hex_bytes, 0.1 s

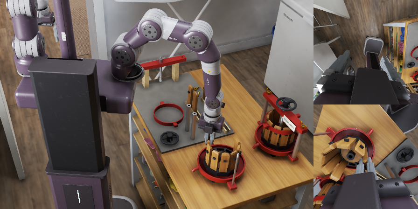R 228 1259 1278, 1 100 0, -94 0 35, 11. L -496 1022 1692, 0 100 0, 100 0 -8, 94. Base. Camera 1408, 0 64 77, 100 -1 0

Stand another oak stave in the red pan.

8017FF819800800800FFF800800800800800800000800800800
